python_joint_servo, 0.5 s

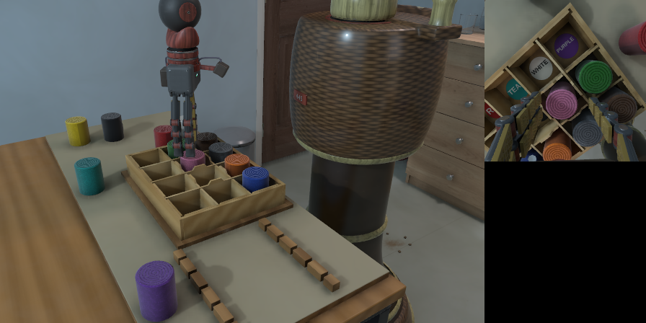R joints -6 22 50 88 0 19 36, 523 55 880, 0 0 -100, -50 -87 0, 74. Torso joints 366. Base. Camera 757 877 1257, -36 -81 -45, -91 41 0
arm.servo_j([-0.109, 0.390, 0.864, 1.542, -0.003, 0.339, 0.633])
arm.gripper.move(0.074)
torso.move(0.366)
base.move(0.000, 0.000, 0.000)

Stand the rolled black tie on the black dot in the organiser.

arm.servo_j([0.102, 0.422, 0.803, 1.477, -0.002, 0.437, 0.420])
